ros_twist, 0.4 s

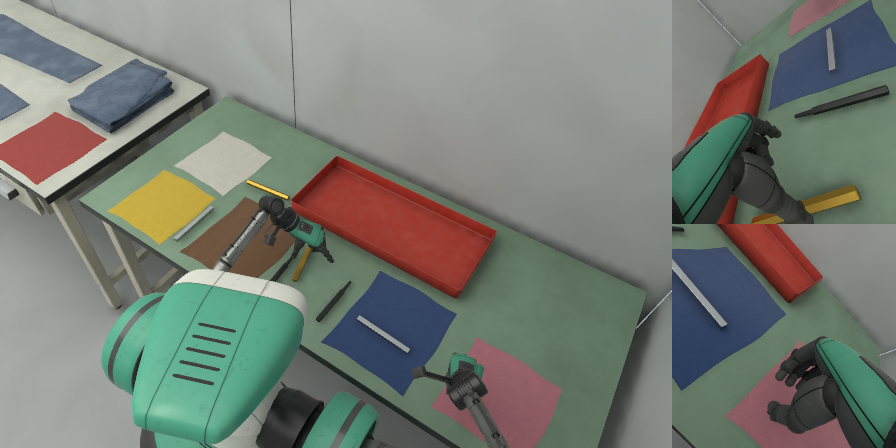R 403 -330 96, 1 0 -100, 98 17 0, 27, tips 15 26 125, 21 67 126, 4 68 125, -13 68 121, -28 70 109. L 575 168 64, 3 -6 -100, -33 94 -7, 70, tips 15 12 123, 15 -104 124, 6 -44 74, -10 -40 66, -21 -39 60. Base. Camera -202 -317 1274, 58 31 -76, 49 -87 3

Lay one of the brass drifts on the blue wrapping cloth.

right_twist: {linear: {x: 0.000, y: 0.000, z: 0.000}, angular: {x: 0.00, y: 0.00, z: 0.00}}
right_gripper: {position: 0.026}
right_thumb: {thumb_x: 0.000, thumb_y: 0.000, thumb_z: 0.000}
right_index: {index_x: 0.000, index_y: 0.000, index_z: 0.000}
right_middle: {middle_x: 0.000, middle_y: 0.000, middle_z: 0.000}
right_ring: {ring_x: 0.000, ring_y: 0.000, ring_z: 0.000}
right_little: {little_x: 0.000, little_y: 0.000, little_z: 0.000}
left_twist: {linear: {x: 0.010, y: 0.021, z: -0.001}, angular: {x: 0.03, y: 0.00, z: -0.05}}
left_gripper: {position: 0.047}
left_thumb: {thumb_x: 0.000, thumb_y: -0.027, thumb_z: 0.001}
left_index: {index_x: 0.000, index_y: 0.041, index_z: -0.025}
left_middle: {middle_x: 0.000, middle_y: 0.000, middle_z: 0.000}
left_ring: {ring_x: 0.000, ring_y: 0.000, ring_z: 0.000}
left_little: {little_x: -0.001, little_y: -0.002, little_z: -0.002}
cmd_vel: {linear: {x: 0.000, y: 0.000}, angular: {z: 0.000}}
